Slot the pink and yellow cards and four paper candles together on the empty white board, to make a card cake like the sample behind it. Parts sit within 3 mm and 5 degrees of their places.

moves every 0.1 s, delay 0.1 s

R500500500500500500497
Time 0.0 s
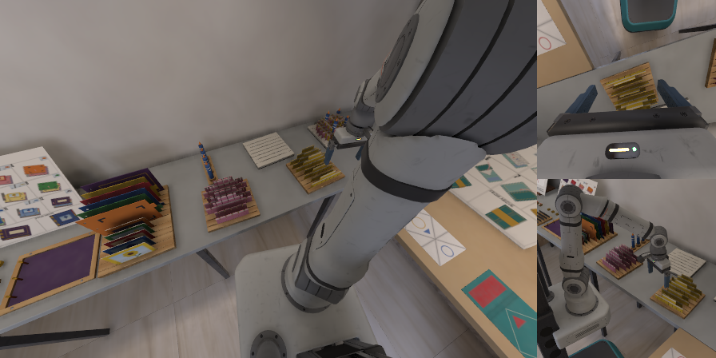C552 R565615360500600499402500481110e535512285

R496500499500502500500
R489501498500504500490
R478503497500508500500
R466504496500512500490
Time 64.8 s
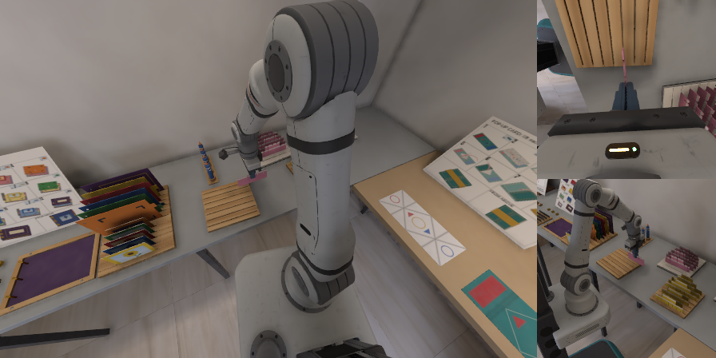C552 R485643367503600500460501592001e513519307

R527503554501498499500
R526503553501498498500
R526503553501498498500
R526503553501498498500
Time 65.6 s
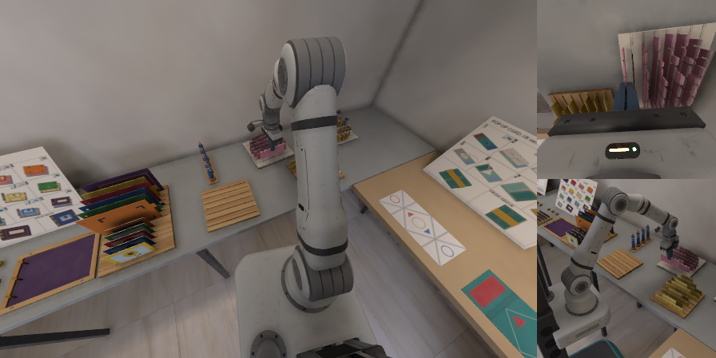C552 R506646409505600501455501589001e517532333

R506517511
R501511501
R500504500
hold
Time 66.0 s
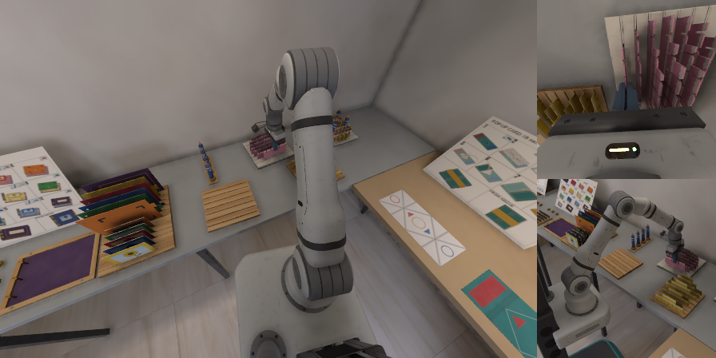C552 R508652414505600502454501589001e518537340

hold
R499503499
R499505499
R499507499
R499507499
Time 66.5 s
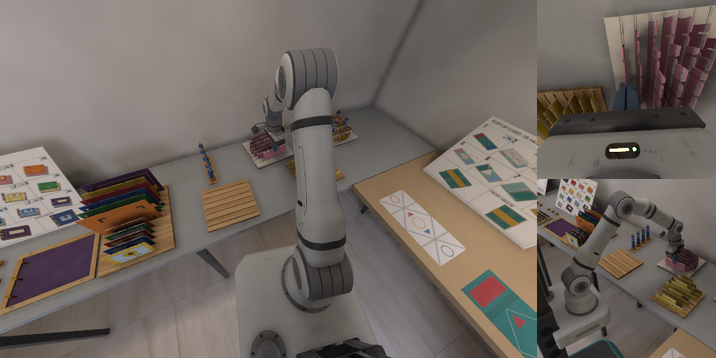C552 R508653414506600502454501589001e518538340

R498506499
R498505499
R498505499
R499505499
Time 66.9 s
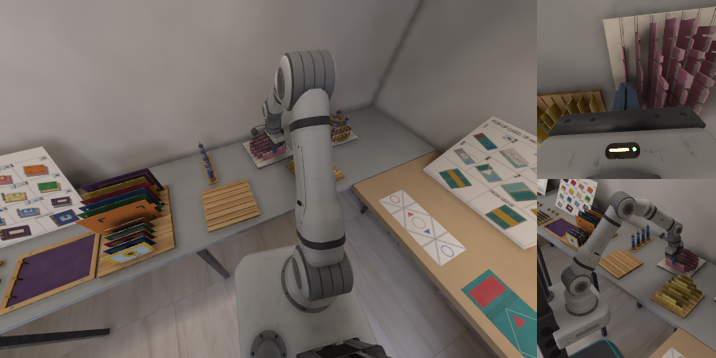C552 R508656413506600502454501589001e518539341

R500504500500500501500
R501504500499500503500
R501504501498500504500
R502504501498500504500
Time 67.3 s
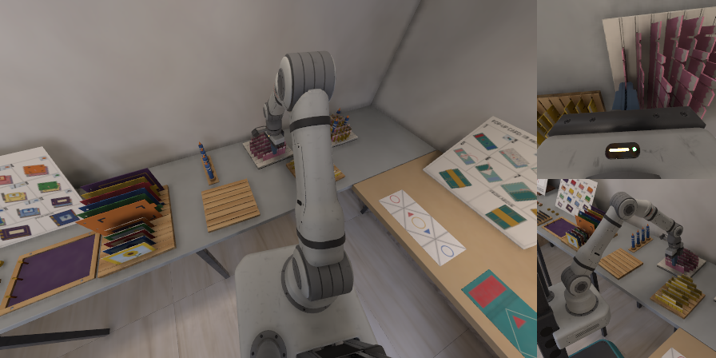C552 R508657413503600501454500589001e518539342

hold
R501501500
hold
hold
R500500500500500500510
